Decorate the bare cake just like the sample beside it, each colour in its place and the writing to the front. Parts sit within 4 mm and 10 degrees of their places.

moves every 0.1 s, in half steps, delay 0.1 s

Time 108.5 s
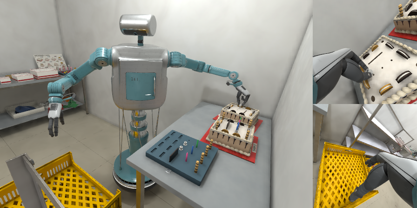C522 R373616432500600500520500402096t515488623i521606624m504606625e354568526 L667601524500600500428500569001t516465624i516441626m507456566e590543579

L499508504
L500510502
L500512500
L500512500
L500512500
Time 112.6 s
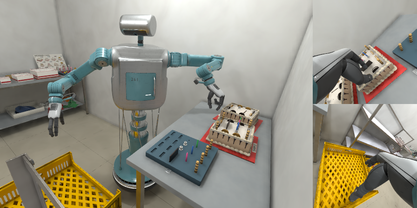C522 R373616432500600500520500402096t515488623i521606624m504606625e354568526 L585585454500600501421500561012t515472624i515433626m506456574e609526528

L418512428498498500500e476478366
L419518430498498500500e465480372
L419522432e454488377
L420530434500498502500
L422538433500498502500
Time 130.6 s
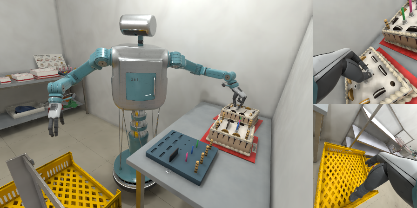C522 R373616432500600500520500402096t515488623i521606624m504606625e354568526 L653601509500600500427500569002t516465624i516441625m507455564e587550580

Lm500500502
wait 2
L502502500
L502504502
L503506503
L502508502
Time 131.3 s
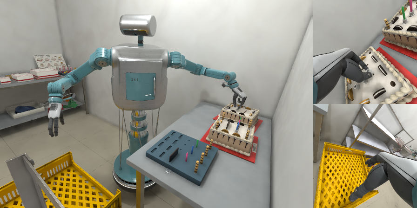C522 R373616432500600500520500402096t515488623i521606624m504606625e354568526 L653601509500600500427500569002t516465624i516441626m507455566e587550579

L500510500
L500512500e499510496
L500512502
L498512502
L498512500
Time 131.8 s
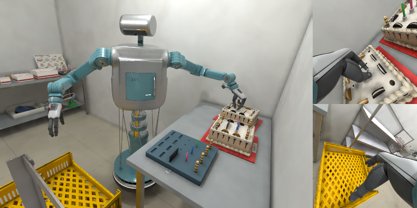C522 R373616432500600500520500402096t515488623i521606624m504606625e354568526 L653604510500600500427500569002t516465624i516441626m507455566e587552579

L498512500
L500510500
L500506500
hold
hold
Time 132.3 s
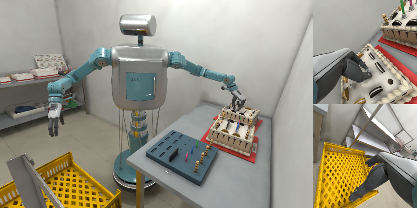C522 R373616432500600500520500402096t515488623i521606624m504606625e354568526 L653606510500600500427500569002t516465624i516441626m507455566e586552579

Lt500497499i500504499m500500501
Lt500499500i500501500m500500501
Lt500501500i500499500m500500499
L500498500t500502500i500498500m500500499
L500496500t500502500i500498500
L500488500t500502500i500498500
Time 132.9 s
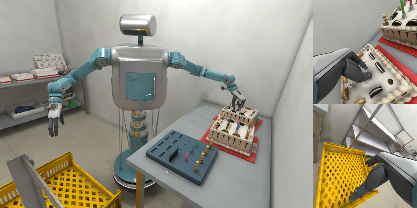C522 R373616432500600500520500402096t515488623i521606624m504606625e354568526 L653606510500600500427500569005t516467624i516439626m507455566e586552579

L498474498t500502500m500500502
L495458495m500502504
L479444480500498500500m499501504e501490504
L462440466t499501500i499500500e504492499
L443444447m499500502e509490494
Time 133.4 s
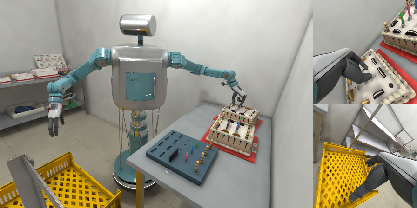C522 R373616432500600500520500402096t515488623i521606624m504606625e354568526 L647593504500600500427500568007t515469624i516437626m506457569e587549580

L430454434500498502500m500500502e514492489
L420466428m500500502e520494479
L418474426500498500500m500500502
L418480424500498500500m500500502
L418484424m500500502e538482451
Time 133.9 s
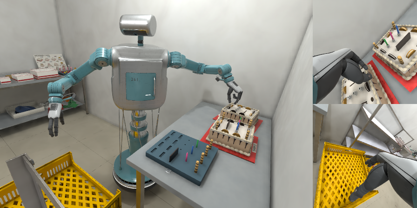C522 R373616432500600500520500402096t515488623i521606624m504606625e354568526 L628585487501600500426500567007t515469624i515437626m506457572e593546574

L417488422500496502500m500500502e543482443
L417492422m500499502
L415494423500496500500
L416496425
L418496424498496500500
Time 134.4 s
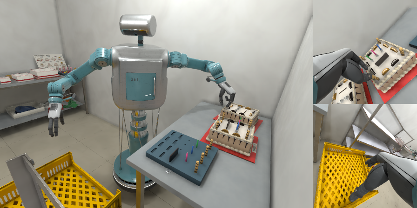C522 R373616432500600500520500402096t515488623i521606624m504606625e354568526 L606583466501600501424500565007t515469624i515437626m506456575e605536554

L417498422
L415500423498498502500
L413502423500496502500
L415502423
L415504423500496500500
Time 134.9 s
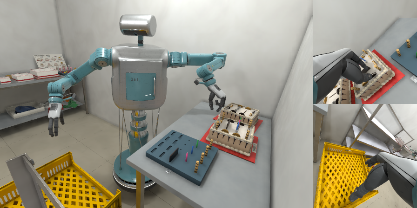C522 R373616432500600500520500402096t515488623i521606624m504606625e354568526 L583583446500600501422500562007t515469624i515437626m506456575e608521519

L415504423
L415506423498498500500e448476378
L415510423498498502500e440480388
L415512423500498502500
L416514425500498500500
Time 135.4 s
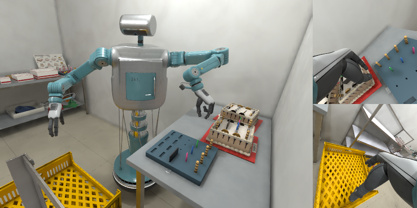C522 R373616432500600500520500402096t515488623i521606624m504606625e354568526 L561585425500600501420499560007t515469624i515438626m506456575e593515487

L418520424
L418524426498498500500
L420530426498498500500e414518429
L423540429
L426550433498498500500
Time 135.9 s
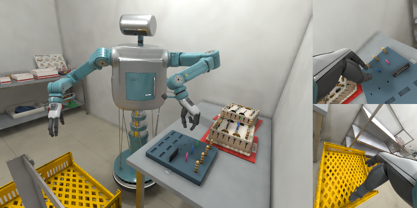C522 R373616432500600500520500402096t515488623i521606624m504606625e354568526 L539593406500600501419500558007t515469624i515438626m506456575e571520466

L436562443
L449572454
L469574470
L486572485e465544491
L499560496e478532495
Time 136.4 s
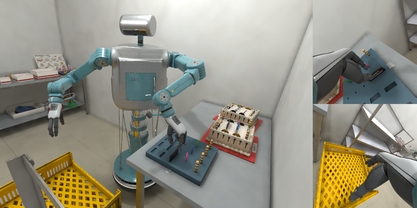C522 R373616432500600500520500402096t515488623i521606624m504606625e354568526 L527611395500600500418499558007t515469624i515438626m506456575e554534458

L502544500
L502526500500500500500
hold
L500502500
hold
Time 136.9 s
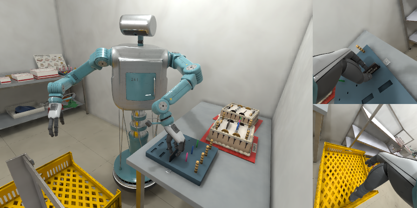C522 R373616432500600500520500402096t515488623i521606624m504606625e354568526 L528617395500600500418500558007t515469624i515438626m506456575e552538458

hold
L502500500t500495500i501506500
hold
L502500500t500495500i501507500
Lt500495500i501507500
Lt500496500i501506500
Lt500495500i501505499
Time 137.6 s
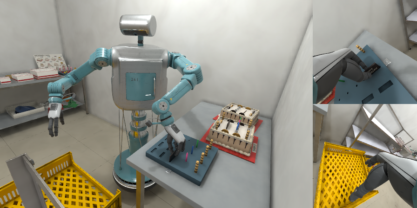C522 R373616432500600500520500402096t515488623i521606624m504606625e354568526 L528618395500600500418500558000t515463625i516445626m506456575e552538458

L500492500t500498499i500505498
L500478500t501492497i501508497m500500498
L502460502t502487495i502510496m500500497
L505442505t502484494
L515426511t501485495i501508497m500500497
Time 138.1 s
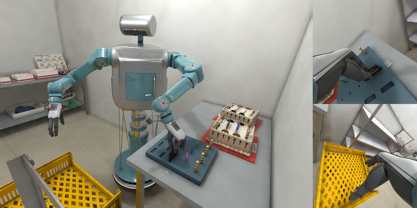C522 R373616432500600500520500402096t515488623i521606624m504606625e354568526 L528611395500600500418500558000t515465625i517450625m506456572e555533459

L530416522t502486496m500500497e549440516
L545416535500502500500m500500497e563434527
L559424546
L569436554502502500500t503486495m500500497
L575448559
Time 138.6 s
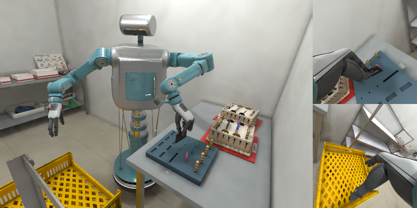C522 R373616432500600500520500402096t515488623i521606624m504606625e354568526 L539591404500600499419500558000t514465625i517450625m506456569e573519467

L579458562
L582466564500502500500m500500497e578474573
L584472563
L584478565502502500500
L584482565i501507497m500499498
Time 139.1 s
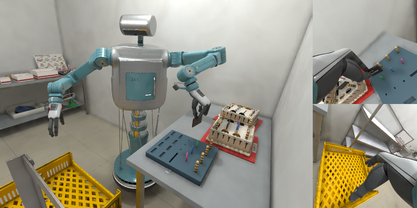C522 R373616432500600500520500402096t515488623i521606624m504606625e354568526 L563580422500600499420500560000t514465624i517450625m506456564e594514488

L585484567502502500500
L585488567e552510605
L587490567e545516611
L587492567500502500500e536528615
L587496567
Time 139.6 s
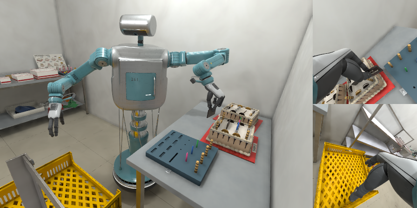C522 R373616432500600500520500402096t515488623i521606624m504606625e354568526 L583577438500600500421500561000t514465624i517450625m506455563e607518516

L587498567502502500500
L587498567
L585498567500502498500
L585500567500502498500t504485495
L587502569500502500500e479550589
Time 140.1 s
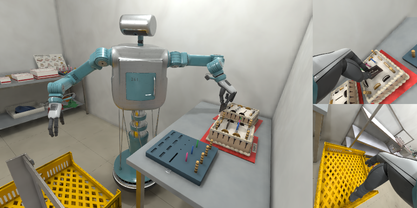C522 R373616432500600500520500402096t515488623i521606624m504606625e354568526 L608576458500600500422500563000t515464624i517450625m506455563e607531545

L587504567500502500500e475548579
L587504567e472546568
L587504569502502500500
L585506567
L585512567
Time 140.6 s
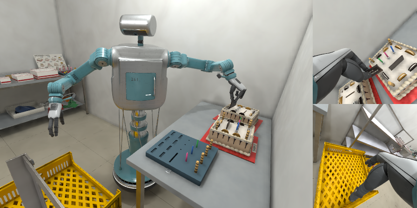C522 R373616432500600500520500402096t515488623i521606624m504606625e354568526 L629577475499600500423499564000t515465625i517450625m506455563e600541563

L585512567500502498500e478522531
L587514567e481522525
L585518567e486512520
L584524565500502500500e490508512
L579530562t504485495i501506498e495506505
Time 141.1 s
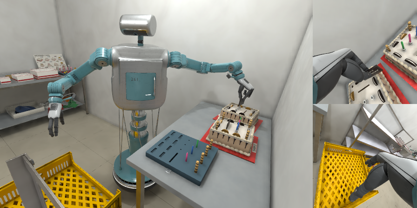C522 R373616432500600500520500402096t515488623i521606624m504606625e354568526 L652581492499600500424500565000t515465625i517450625m506455563e596545570

L574536557e500506498
L562542550
L547548537502500498500
L530546522
L515542511
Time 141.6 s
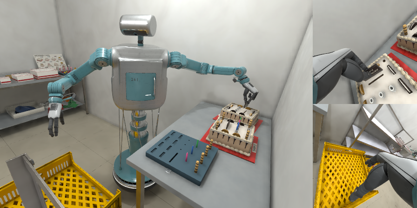C522 R373616432500600500520500402096t515488623i521606624m504606625e354568526 L669594506500600500425499566000t515464624i517449625m506455563e596546568

L507532505
L502518502
hold
hold
hold
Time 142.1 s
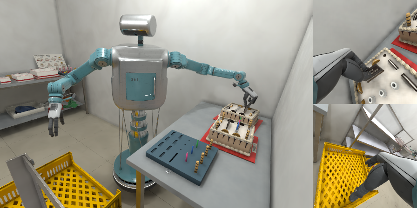C522 R373616432500600500520500402096t515488623i521606624m504606625e354568526 L670598506500600500425500566000t515464624i517449625m506455563e596547568

L500502500
L498508502500496500500
L498510502500494500500
L498512502500494500500
L500512500
L500512500
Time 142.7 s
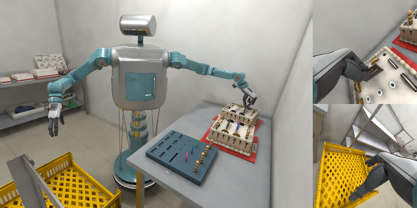C522 R373616432500600500520500402096t515488623i521606624m504606625e354568526 L670600507500600500422500563000t515464624i517449625m506455563e596547568

L500510500
L498510502e498510498
L498510502
L500510502
L500508502
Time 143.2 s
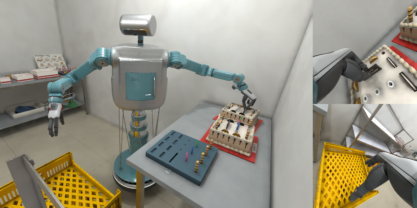C522 R373616432500600500520500402096t515488623i521606624m504606625e354568526 L669603507500600500422500563000t516463624i517449625m506455563e596549568

hold
hold
Lt503490497i501506498
Lt501497499i500502499
Lt500501500i500499500
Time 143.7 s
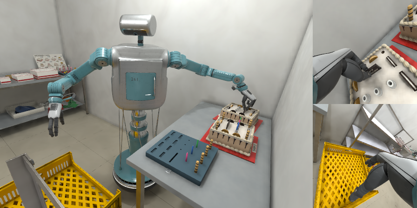C522 R373616432500600500520500402096t515488623i521606624m504606625e354568526 L670604507500600500422500563000t515464624i517449625m506455563e596549568

L500498500t500501500i500498501
L500494500t500501500
L500488500t500501500i499496501
L498476500t500505500i498489501m500501502
L495462497t500511499i497480499m500501506
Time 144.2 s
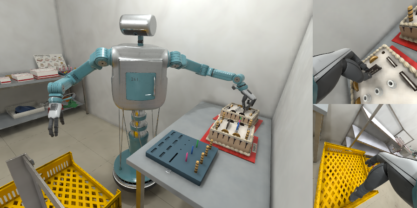C522 R373616432500600500520500402096t515488623i521606624m504606625e354568526 L669602507500600500422500563001t515467625i517448626m506455563e596548569

L484452483t500508499i498484500
L467448464t500503500m500499505
L447452446500498500500t500498500i500500499m500499504e500496502
L434462435m500500502e505496495
L429470428m500500502e508494490
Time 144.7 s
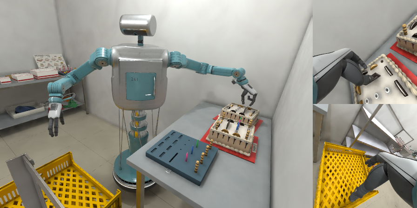C522 R373616432500600500520500402096t515488623i521606624m504606625e354568526 L661590499500600500422500562015t515474624i515432626m506455570e596546569

L426476424t500499500m500500502e513490483
L426482424500498500500e517486476
L426486424e520482471
L424488425m500500501e524480460
L424488425498498502500e525476456
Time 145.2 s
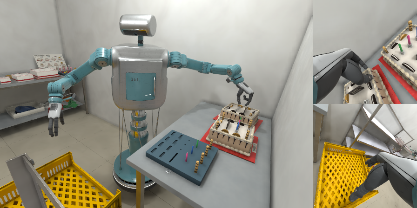C522 R373616432500600500520500402096t515488623i521606624m504606625e354568526 L641584479501600500421500561012t515472624i515434626m507456573e601542562

L426490424m500501501e527466447
L423492423e527462439
L423494423m500501501e526456424
L426492424500498500500
L424496425
